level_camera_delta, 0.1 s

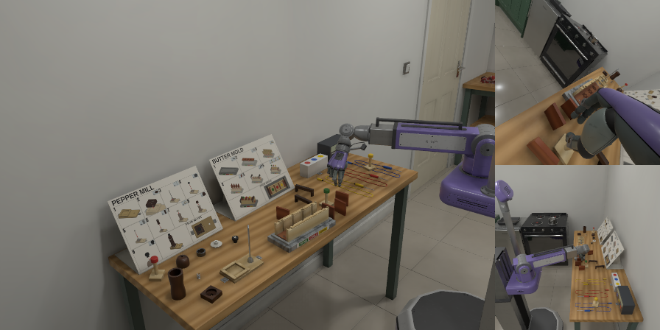R 369 870 1732, -3 100 1, -51 0 -86, 24, tips 15 28 122, 24 67 123, 6 67 123, -8 31 78, -18 32 71. Base. Camera 1865, -2 40 91, 100 5 0

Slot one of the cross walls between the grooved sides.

R518517524499515497501t500500500i500500500m500500500r500500500l500500500 B500500500
